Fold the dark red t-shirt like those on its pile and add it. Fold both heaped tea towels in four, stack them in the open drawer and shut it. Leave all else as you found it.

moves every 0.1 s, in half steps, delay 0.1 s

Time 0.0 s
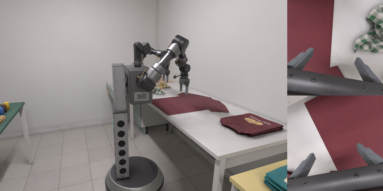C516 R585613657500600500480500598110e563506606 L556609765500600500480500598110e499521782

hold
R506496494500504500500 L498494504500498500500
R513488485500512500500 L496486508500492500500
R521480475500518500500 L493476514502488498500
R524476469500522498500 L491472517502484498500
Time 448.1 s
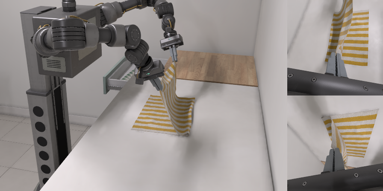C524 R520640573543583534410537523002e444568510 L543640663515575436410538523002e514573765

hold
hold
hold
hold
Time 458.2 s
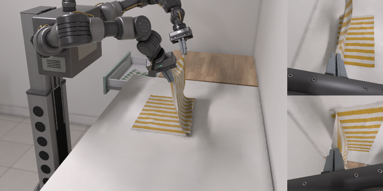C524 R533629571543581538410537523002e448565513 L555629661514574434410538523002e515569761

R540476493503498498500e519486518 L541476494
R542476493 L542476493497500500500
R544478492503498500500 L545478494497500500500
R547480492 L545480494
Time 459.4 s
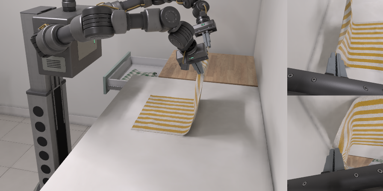C524 R563619566543579543410537522002e469564531 L585619655512571431410538523002e524568740

R541528492 L546532491
R524534495 L526540495
R504540499 L510550500
R492542503 L498554501
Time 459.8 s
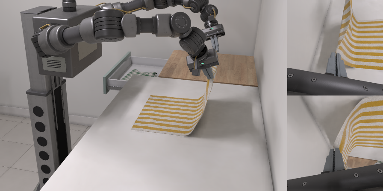C524 R570625564544579543410537522002e474568535 L594626654512571431410537523002e527573734

R481540504 L490550500
R471530504e477506470 L481540502
R455518506 L466526505
R442510509 L450516510
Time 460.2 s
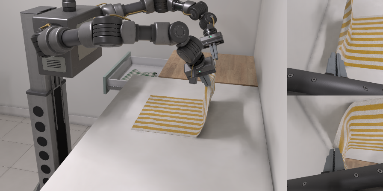C524 R566632565544579543410538523002e470570529 L591635654512571431410537523002e527577738

R437506512 L441508512
R440504513498500501500 L444506512502500499500
R446504511 L448506511504500499500e485490536
R447506510497502502500 L450506510e484486532
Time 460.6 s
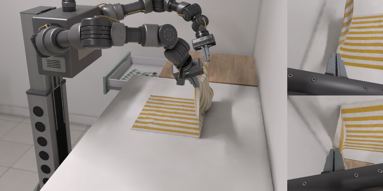C524 R554633568544579542410538523002e462570521 L581637656513572431410538523002e524577748

R450506510496502501500 L450506510503498500500
R450508510496502501500 L449508508503498500500
R452512509496500501500 L450512510
R454516509497500502500 L454516509503500500500
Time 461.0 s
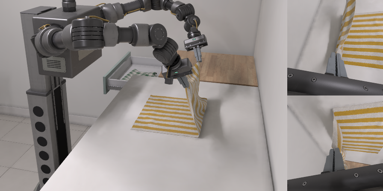C524 R546635569544580540410538523002e457570518 L572639658514573433410538522002e522575753

R459520508e479496486 L459522508
R462522509498502501500e483500488 L460522507502500499500
R462522506496502501500 L460522507502500499500
R460520507 L460520507
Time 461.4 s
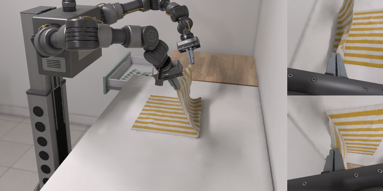C524 R536639571544582538410537523002e452570514 L563643660515574434410538522002e519577758

R463520508496500501500 L463520508503500500500
R468522507 L466522508503500500500
R469522506496500501500 L469522506503500500500
R471522504497502502500 L470522507503498500500
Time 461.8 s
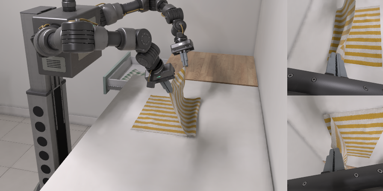C524 R529643573544583536410538522002e450572512 L555647662515575435410537523002e518579761

R472520506497502502500 L472520506
R476520505496502501500 L474518505503500498500
R485512504 L482512503
hold
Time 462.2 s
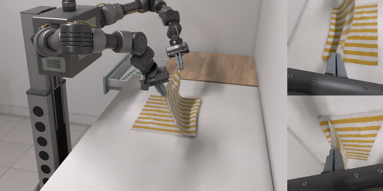C524 R525647574543584533410537523002e449573511 L551651663515576437410537523002e518580763

R499500498
hold
hold
hold
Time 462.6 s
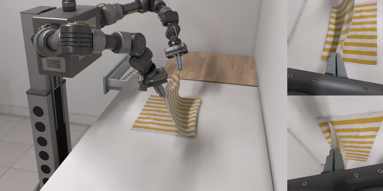C524 R524648574543584533410537523002e449573511 L550651663516576437410538523002e518580763

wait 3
R490508503 L488508501
R478516504497500500500 L480516503500498497500
R471524504496502498500 L472524506
R469528506496502498500 L468526507500498497500
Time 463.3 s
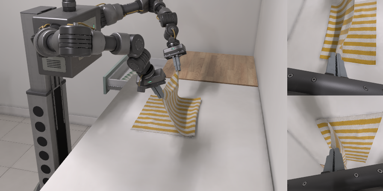C524 R521650574544584531410538523002e449574510 L547654663517576437410539522002e517582764

R466532505496502498500e499510498 L466530508503500498500
R466534505494502499500e502510499 L465532506503500498500
R465536504494502499500e502510499 L465534506503498498500
R464540505493502500500 L460536507503498498500
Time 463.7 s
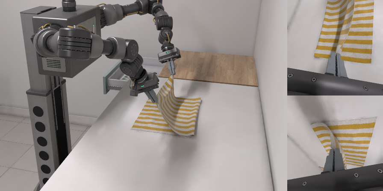C524 R515656575545585528411540523002e448576510 L541659665518577438411539523002e517584765

R464542505493502500500 L460536507503498498500e501514502
R465544506493502500500 L460538507503500498500e503516498
R466546505493502500500 L462540506503500498500
R468546504493504500500 L464540505506498498500
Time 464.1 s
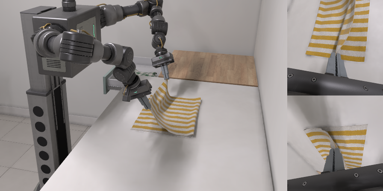C524 R507666577545586523411541522002e451580510 L532668666521578441411541523002e517589765

R468546504491504502500 L462542506
R470546503491504502500 L464540505504498499500
R472546503492504503500 L466540505504498499500
R474544505492502503500 L468538504504498499500
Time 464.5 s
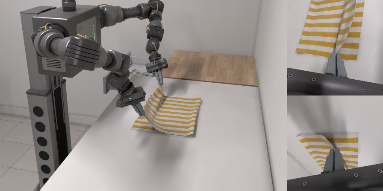C524 R501675577545588517411541522002e455585512 L525676667522580444411541522002e519594764

R475540504494502502500 L471536504504498499500
R478538501493502500500 L475534504504498499500
R481536502494504502500e522518516 L478532504504498499500e508520487
R484532502496502501500e522516516 L480530503503498498500e505518486
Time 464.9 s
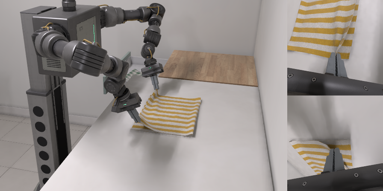C524 R497683578544589512411540522002e459590515 L520683668523581446411540522002e520599762

R490518503497502500500e513510510 L487518502e502512493
R496506501 Le500506500
hold
hold
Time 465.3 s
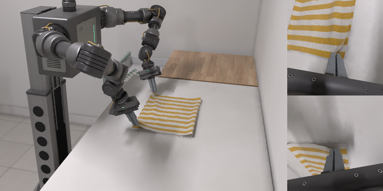C524 R496685578544589510412541523002e461591516 L518685668524581447411541522002e520601761

hold
R496506501 L497504500
R491512502498500501500 L493510500
R487514502 L488512501
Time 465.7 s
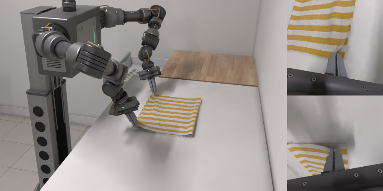C524 R495687578544589510411541522002e461592516 L517686668524581447411541522002e520602761

R487512502497500500500 L488512501
R491508502
hold
hold
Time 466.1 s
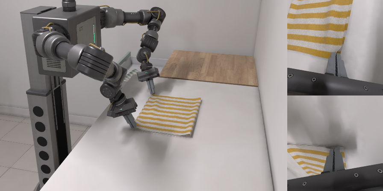C524 R493688579544590509411541522002e462594517 L516688669524581447411541522002e520604761

hold
R500500500500500500510 L500500500500500500510
R500498500500500500516 L498498501501500502516
R497496500500500503500 L497496502
R493494500501500504506 L494494502501500504509
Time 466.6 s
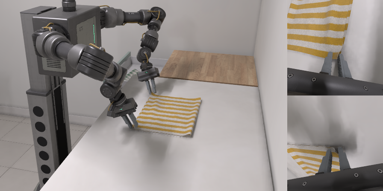C524 R493688579543590509411540522018e463593517 L516687669524582447411540522018e520603761

R488494501500500507500 L488494501502500506500
R487490502502502509504 L487490502502500509504
R484482505502500513500 L484482502502500513500
R482474506506500518506 L482474503503500518506
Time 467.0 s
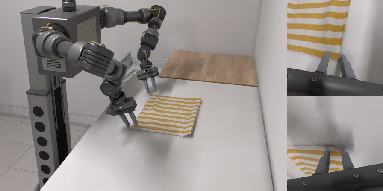C524 R491686579538592510409535523028e463590518 L513685669519583448409535522028e521600760

R482460506506500521500 L481460504504502519500
R484452502504500519500 L484452505506502518500
R488464501501500512500 L490464503504500512500
R496484501 L496484501
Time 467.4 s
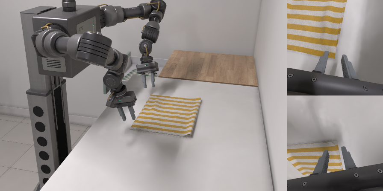C524 R488678580527596513406523524034e462580518 L510677670509587451406523524034e521590758

hold
R503500500
hold
hold
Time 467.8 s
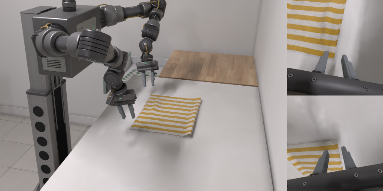C524 R488678580526596513406523524034e462580518 L510677670509587451406523524034e521589758

R500480507499504506504 L508478497506494505504
R501460514498510511509e517446530 L517456492512486509508
R503446520499514516500e520430543 L525438486513480510500
R501446522498516517506e518430547 L525436486514478512510
